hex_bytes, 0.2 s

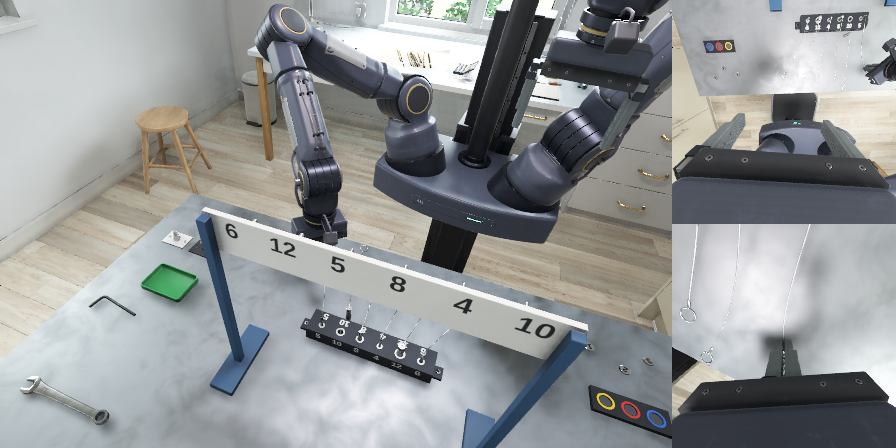R -15 634 592, 0 100 0, -94 0 -35, 2. L 340 250 506, 0 100 0, -88 0 48, 110. Camera 1466, 2 66 75, 100 -4 0

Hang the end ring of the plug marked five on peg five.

7F58117587BC7D67A9FFF800800800800800800000
